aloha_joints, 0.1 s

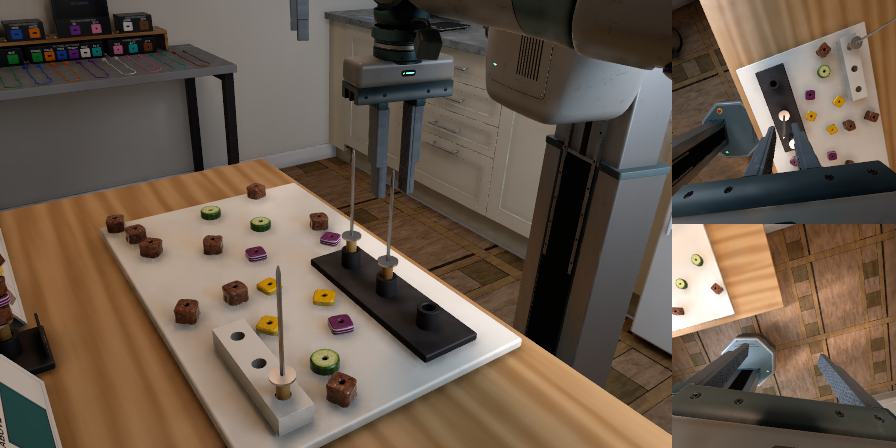R joints -18 128 24 123 -58 72 -130, 450 -369 294, 0 0 -100, -14 -99 0, 128. L joints 100 58 -90 124 -82 93 -19, 491 288 195, 0 0 -100, 100 8 0, 30. Torso joints 723. Base. Camera 775 935 496, -27 -85 -46, -95 30 1
[1.737, 1.004, -1.579, 2.161, -1.425, 1.630, -0.325, 0.23, -0.323, 2.239, 0.421, 2.144, -1.015, 1.258, -2.271, 1.00, 0.723, 0.000, 0.000, 0.000]

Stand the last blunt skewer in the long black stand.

[1.800, 0.997, -1.537, 2.111, -1.347, 1.699, -0.373, 0.23, -0.322, 2.238, 0.421, 2.145, -1.015, 1.258, -2.270, 1.00, 0.723, 0.000, 0.000, 0.000]
